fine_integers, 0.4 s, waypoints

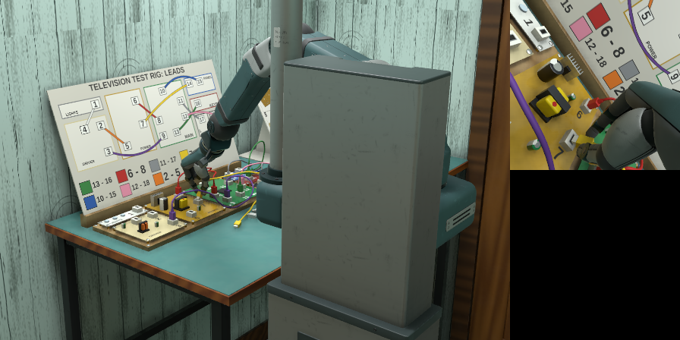R 267 699 57, 25 2 -97, -2 100 2, 2, tips 16 35 124, 15 60 126, 6 44 65. Base. Camera -1022 -555 698, 73 61 -31, 64 -77 0
26652,69915,5707,-300,28911,285,227,1582,3475,12402,1549,5975,12590,619,4429,6491,0,0,0

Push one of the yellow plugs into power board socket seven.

25452,69863,5623,114,29295,239,0,1785,4369,12102,1706,5105,12268,620,4476,6354,10,0,-4
